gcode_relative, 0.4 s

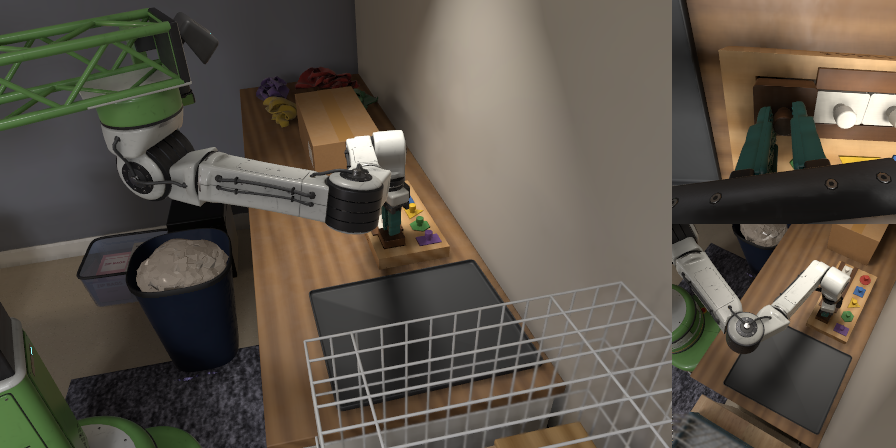R 830 -29 79, 0 0 -100, 9 100 0, 18. Base. Camera 213 -928 852, 38 73 -57, 86 -50 -7

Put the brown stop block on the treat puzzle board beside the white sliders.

G91 G1 X-0.1 Y-0.1 Z-8.5 A0.0 B0.0 C0.0 S0.4
